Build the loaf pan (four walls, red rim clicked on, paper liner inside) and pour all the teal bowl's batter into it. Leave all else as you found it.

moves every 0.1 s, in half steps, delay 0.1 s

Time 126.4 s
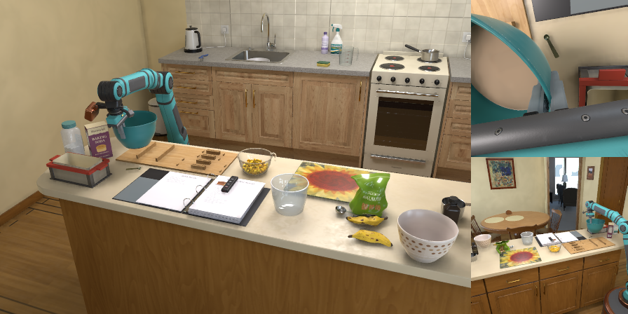C526 R365693701507598520470521407005

hold
hold
hold
R487488495506492498500
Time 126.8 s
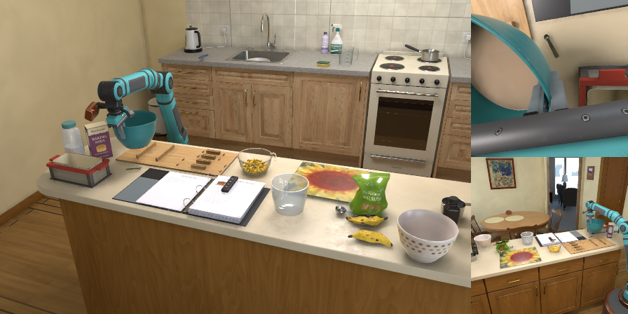C526 R365693701506598520469521407005

R474486484506484501500
R454482469506472505500
R438480458505466507500
R428476453506460508500
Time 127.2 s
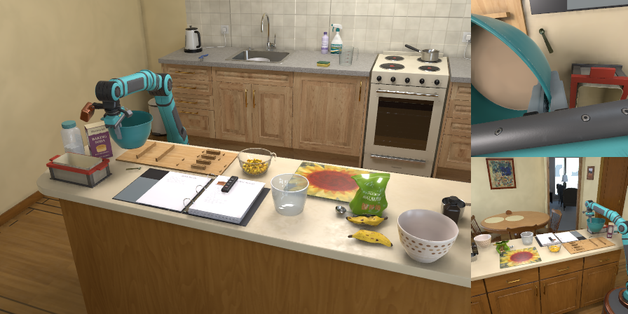C526 R361692698502598521479520404005

R423474449506456508500
R419476447504454509500
R418476443502454510500
R416476444502456513500
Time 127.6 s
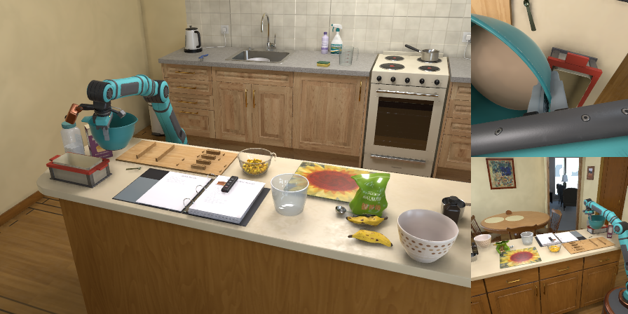C526 R349689689491598520503520402005

R415476442500456514500
R417478441499456516500
R417478441497456517500
R415478442497458520500
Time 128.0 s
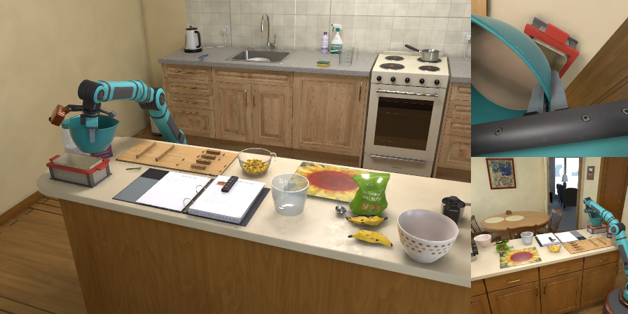C526 R335686678478597513528519406005

R414480441495458521500
R414480441493458522500
R416482440493458522500
R420490442490460524500
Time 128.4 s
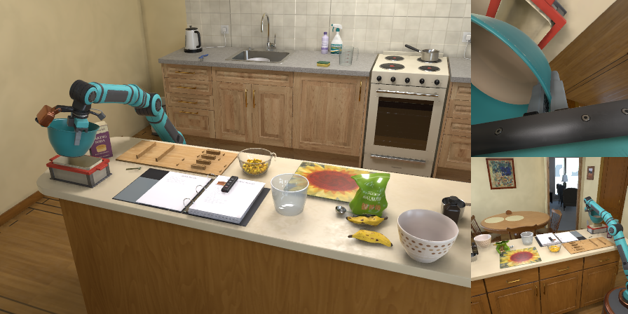C526 R321684668467594500549517415005

R425502445488462525500
R438522453486468525500
R451534466486476525500
R467542477488484521500
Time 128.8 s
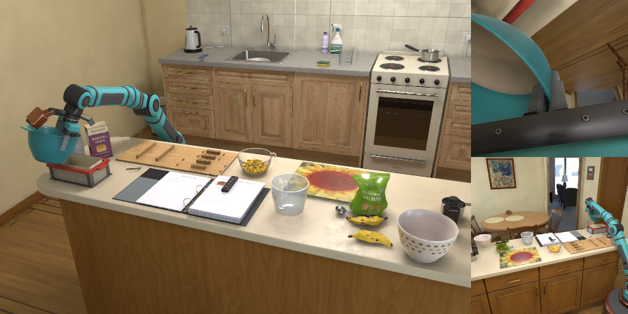C526 R310686658458589483565517426005

R477540485491490519500
R487524495495496513500
hold
hold
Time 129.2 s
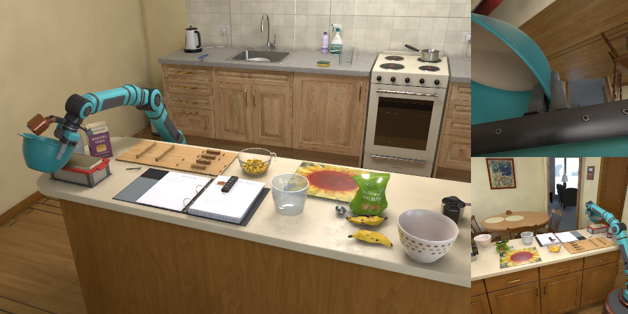C526 R306694654453584474568516429005

hold
R500490503503500508500
R498490504502498510500
hold
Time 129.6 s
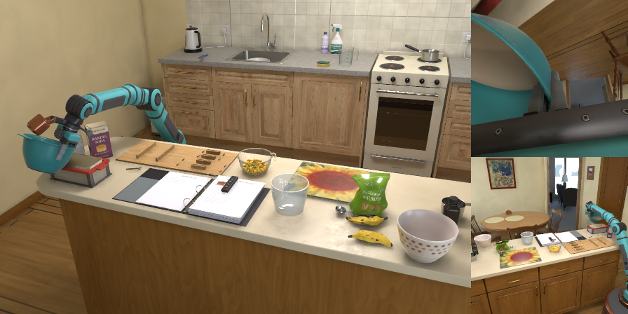C526 R306694654452584474568516428005

R499492506501500509500
hold
hold
R501490504503500508500
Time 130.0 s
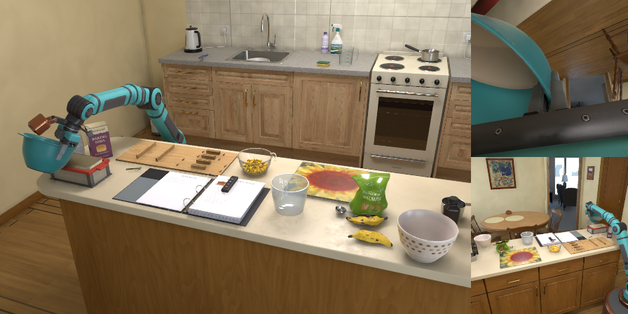C526 R306694654451583473568517428005

hold
hold
hold
R499494506500500510500
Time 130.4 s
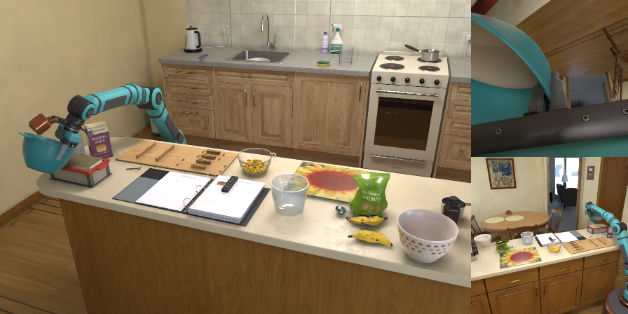C526 R306694654450582472568517428005

R500494507493500515500
R501496509488500518500
R505494511487500519500
R505492511488500518500
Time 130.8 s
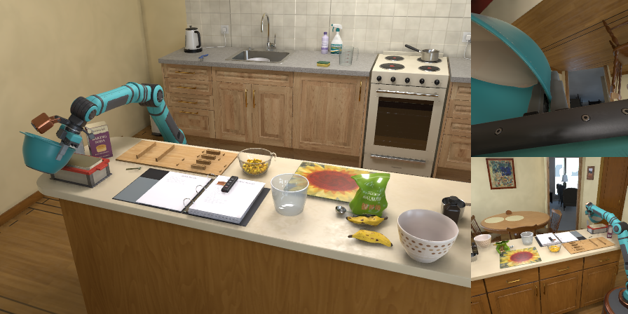C526 R306694654447579468567516428005

R506490508490500517500
R504488509493500515500
R504488509495502513500
R503490508496502512500
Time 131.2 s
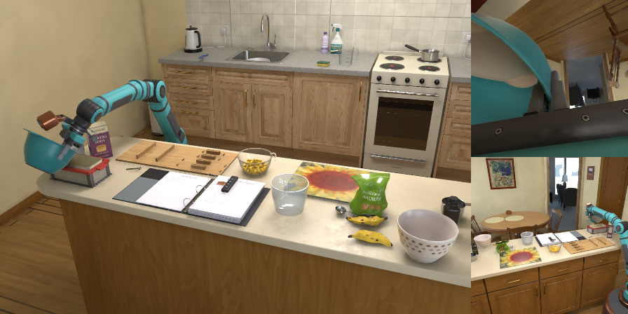C526 R307694655441571462566515427005

R503490508496500512500
R503488508496500512500
R501488509496500512500
R502486510496500512500
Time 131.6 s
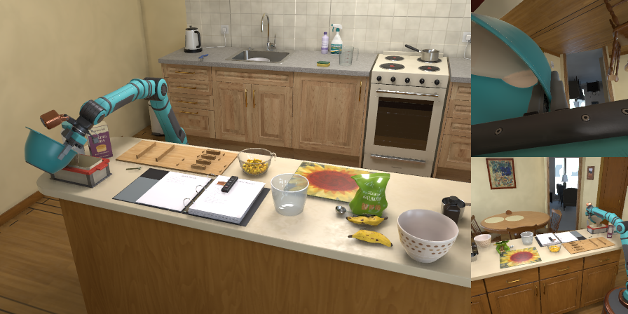C526 R307694656438567459565514426005

R503490508495500511500
R503490508495500511500
R503488508495500511500
R503488508496500512500
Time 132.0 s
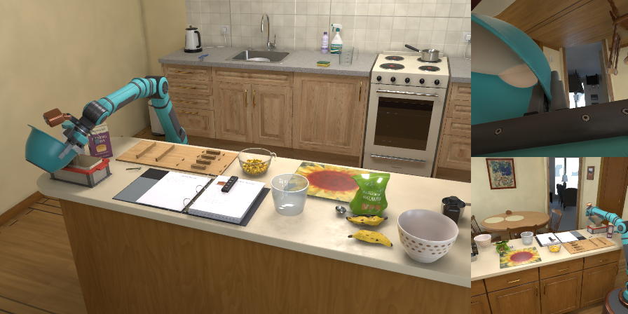C526 R307693656436563456565513425005

R504488509495500511500
R504488509495502511500
R504490509495500511500
R503488508495500511500
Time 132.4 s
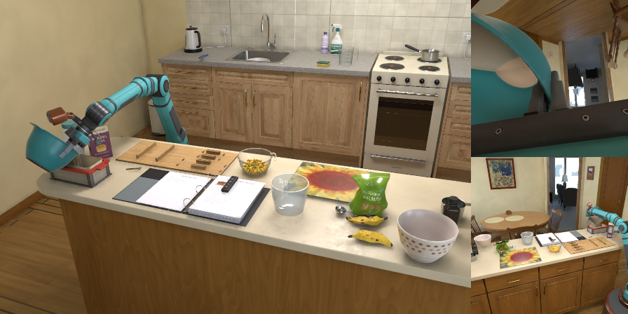C526 R308692657434559454564513425005

R504490509495500511500
R504488509495500511500
R504490509494500512500
R503490508494500512500
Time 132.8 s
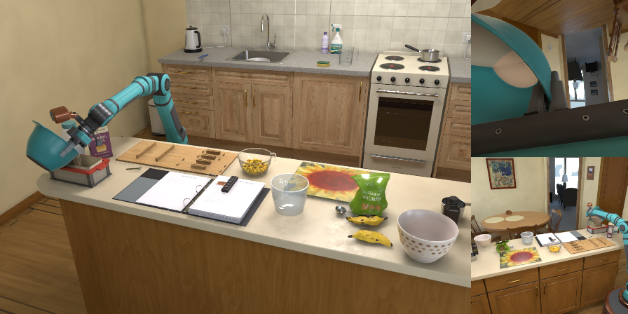C526 R309691658431554451564512424005

R503492508495500511500
R506488508495500511500
R506488508494500509500
R504484509494500509500
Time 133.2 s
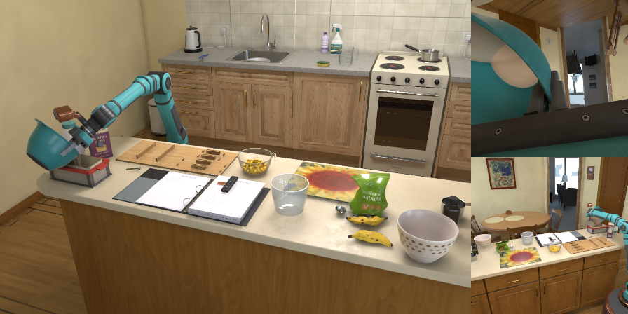C526 R309691658429548449563512424005

R504486509494500509500
R504488509494500509500
R504488509492500510500
R504486509491500509500
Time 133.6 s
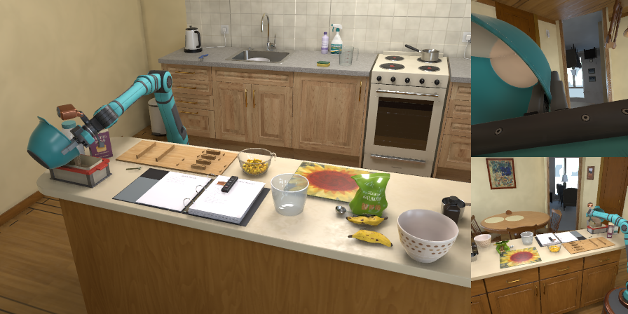C526 R310689659428544446563510423005

R504486509492500510500
R504486509492500510500
R504484509492500510500
R505484511492500510500
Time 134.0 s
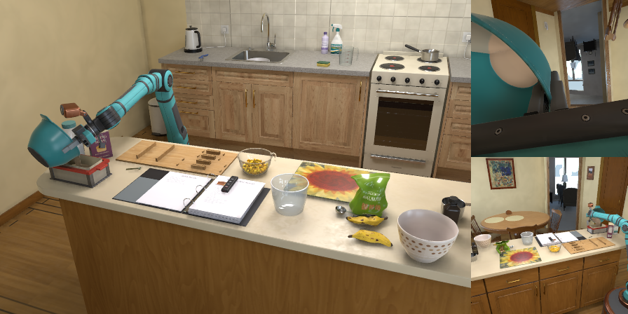C526 R311688660426538444563509423005

R505486511492500510500
R505486511492500510500
R504488509491500509500
R504488509491500509500
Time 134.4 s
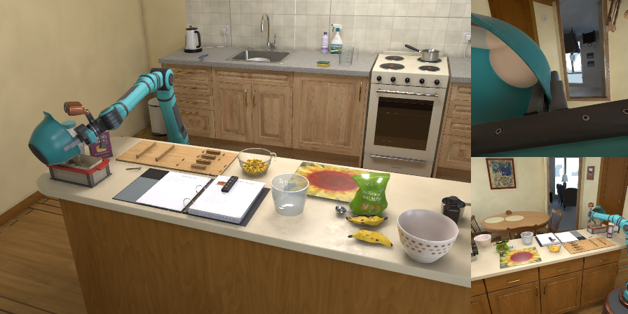C526 R312686662425531442562508422005

R507488510492500510500
R507486510492500510500
R508486511492500510500
R505488511491500509500
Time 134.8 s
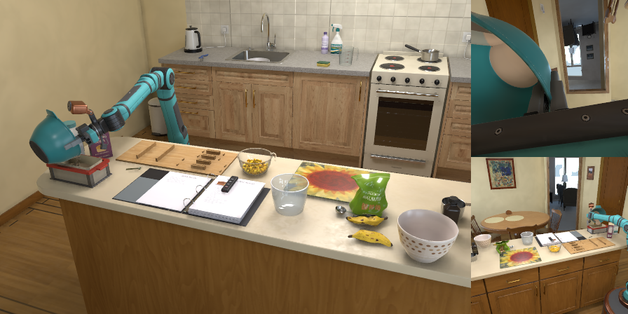C526 R312685662423526441562507422005

R505488511491500509500
R505488511491500509500
R507490510493500507500
R506490508495500506500
